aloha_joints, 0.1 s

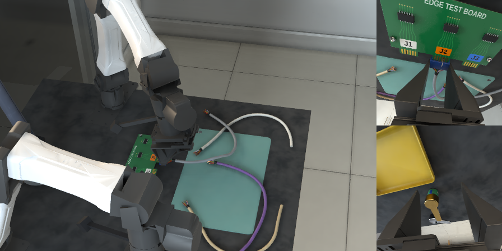R joints 2 22 78 79 93 2, 394 -296 121, 3 -5 -100, 1 100 -5, 75. L joints 38 8 113 51 97 45, 294 105 43, 19 1 -98, -14 99 -2, 31. Camera 762 -874 1116, -28 69 -67, 94 35 -4
[0.665, 0.147, 1.964, 0.887, 1.696, 0.794, 0.42, 0.035, 0.388, 1.357, 1.371, 1.626, 0.040, 1.00]

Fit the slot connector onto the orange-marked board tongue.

[0.665, 0.141, 1.972, 0.887, 1.686, 0.798, 0.28, 0.035, 0.388, 1.357, 1.371, 1.626, 0.040, 1.00]
